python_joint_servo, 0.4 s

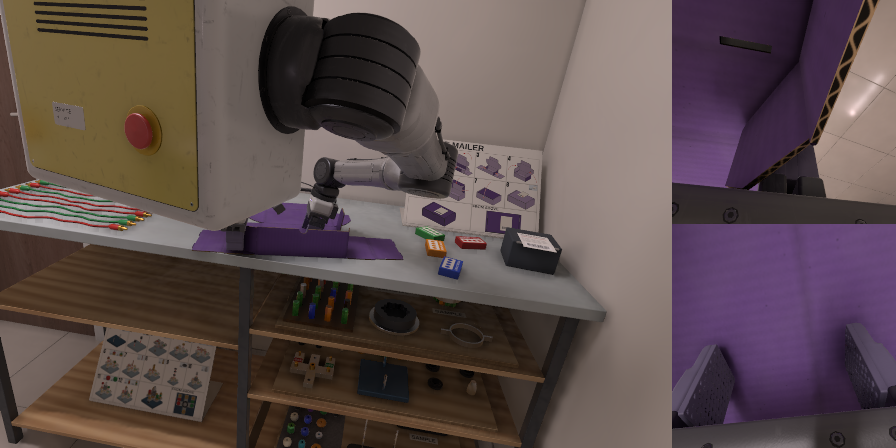R joints 67 8 -93 70 84 -69 -60, 527 51 19, -13 22 -97, 86 51 0, 86. L joints 78 38 -120 127 58 -68 39, 328 148 25, 0 0 -100, -86 -51 0, 0. Torso joints 488. Base. Camera -369 -392 415, 87 36 -34, 41 -90 10
right.servo_j([1.178, 0.142, -1.623, 1.215, 1.462, -1.207, -1.055])
right.gripper.move(0.086)
left.servo_j([1.363, 0.666, -2.090, 2.214, 1.019, -1.181, 0.673])
left.gripper.move(0.000)
torso.move(0.488)
base.move(0.000, 0.000, 0.000)

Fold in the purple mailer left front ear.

right.servo_j([1.165, 0.140, -1.627, 1.203, 1.460, -1.196, -1.067])
left.servo_j([1.401, 0.661, -2.084, 2.117, 1.101, -1.136, 0.576])
